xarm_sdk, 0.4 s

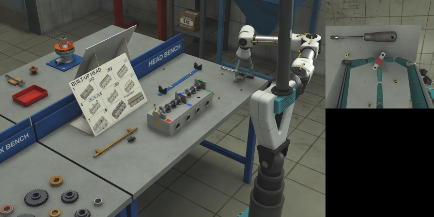R 567 -539 39, 10 -4 -99, -91 40 -11, 35, tips 0 -24 200, 20 12 200, -21 12 199. Base. Camera -777 1517 1388, 58 -60 -54, -72 -69 -2
arm.set_servo_cartesian([567.2, -538.8, 39.2, -173.9, 0.0, -113.9])
arm.set_gripper_position(168)
arm.move_thumb(0.0, -23.8, 199.8)
arm.move_index(20.3, 11.8, 199.7)
arm.move_middle(-20.5, 11.7, 199.4)
base.move(0.0, 0.0, 0.0)

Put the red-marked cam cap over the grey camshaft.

arm.set_servo_cartesian([568.4, -538.3, 21.2, -174.0, 0.0, -113.6])
arm.move_thumb(0.0, -23.9, 199.8)
arm.move_index(20.5, 11.5, 199.9)
arm.move_middle(-20.0, 11.5, 200.1)
base.move(0.0, -0.1, 0.0)
